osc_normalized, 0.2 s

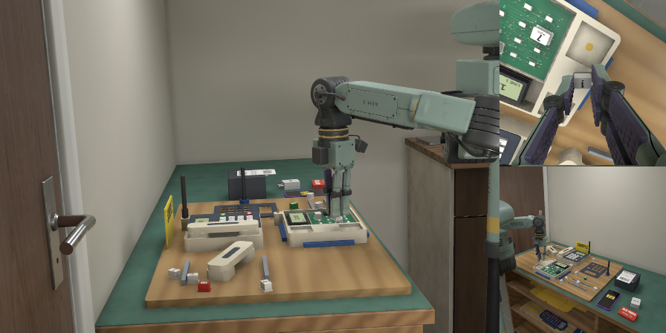R 545 77 93, 0 0 -100, -48 88 0, 19. Base. Camera 745 1412 436, -1 -98 -18, -100 2 -5

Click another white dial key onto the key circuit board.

[0.083, -0.238, -0.015, -0.003, -0.003, -0.476, 0.77, 0.000, 0.000, 0.000]
